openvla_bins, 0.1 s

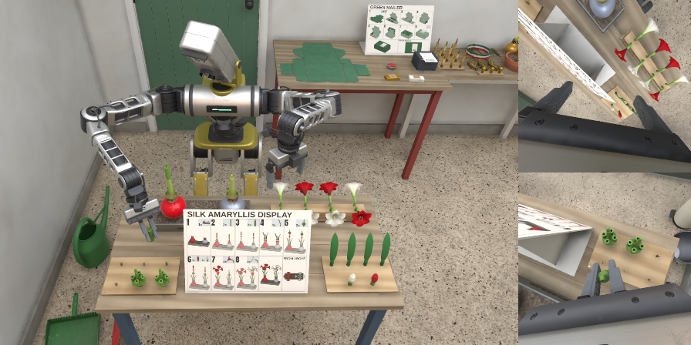R -361 214 1352, 26 93 27, -83 36 -42, 15. L 82 15 1268, -3 73 68, 81 -38 44, 110. Base. Camera 1254, 3 -73 -68

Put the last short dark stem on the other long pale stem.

143 113 132 128 118 119 0 128 128 128 128 128 128 255 128 128 128
